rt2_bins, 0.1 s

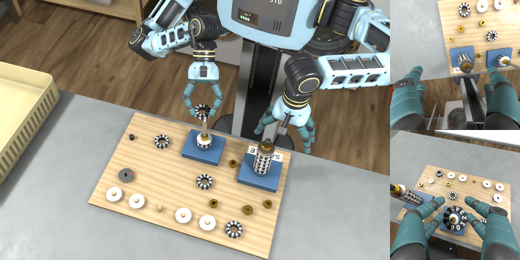R 466 -29 231, 60 27 -75, 42 -91 1, 34, tips 19 -25 131, 19 25 131, -19 29 132, -19 -29 132. L 469 203 263, 0 0 -100, 0 -100 0, 112, tips 19 66 131, 19 -66 131, -19 -66 131, -19 66 131. Camera 1116 266 1111, -53 -26 -81, -44 90 0

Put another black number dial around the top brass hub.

0 128 128 124 128 128 128 176 128 128 128 128 128 128 128 128 128 128 128 128 128 128 128 128 128 128 0 128 128 128 128 128 128 128 128 128 128 128 128
